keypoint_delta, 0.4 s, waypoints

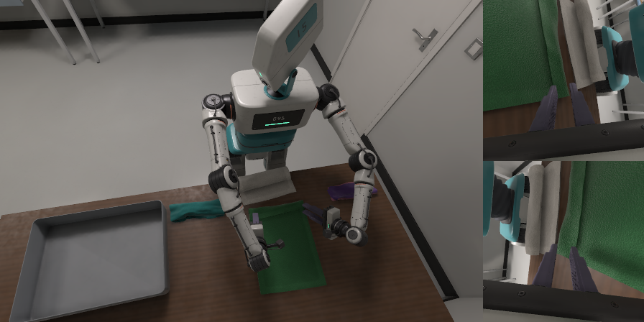R 129 1033 319, 5 64 76, 13 75 -65, 25. L 363 1032 370, -46 63 63, -14 -75 65, 24. Base. Camera 1888, 5 86 51, 100 -6 0

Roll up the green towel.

R516468526504546464506526457 L466466512529544482533535462 B500500500
